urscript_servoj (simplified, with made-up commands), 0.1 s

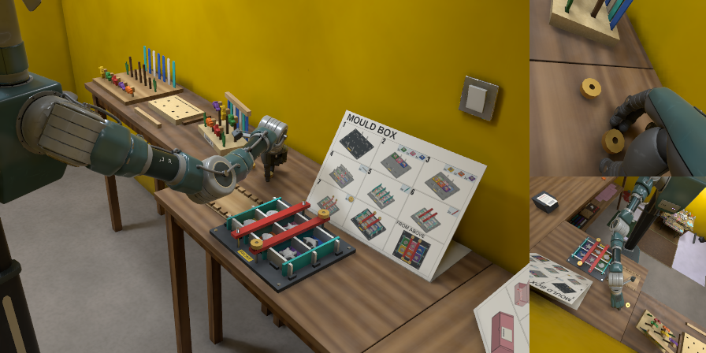R joints 52 17 -32 49 49 -58 -23, 732 -142 16, 0 1 -100, 87 50 0, 42, tips 15 18 124, 24 75 126, 6 75 125, -10 40 66, -21 39 60. Torso joints 705. Base. Camera -449 -973 833, 70 50 -50, 59 -81 2
servoj([0.9088, 0.2973, -0.5576, 0.8473, 0.8486, -1.0054, -0.4014])
rq_move(144)
set_thumb([0.015, 0.018, 0.124])
set_index([0.024, 0.075, 0.126])
set_middle([0.006, 0.075, 0.125])
set_ring([-0.010, 0.040, 0.066])
set_little([-0.021, 0.039, 0.060])
set_torso([0.705])
set_base([0.000, 0.000, 0.0000])

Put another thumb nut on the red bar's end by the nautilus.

rq_move(172)
set_thumb([0.015, 0.024, 0.124])
set_index([0.024, 0.070, 0.126])
set_middle([0.006, 0.070, 0.125])
set_little([-0.021, 0.039, 0.059])
set_base([0.000, 0.000, 0.0002])
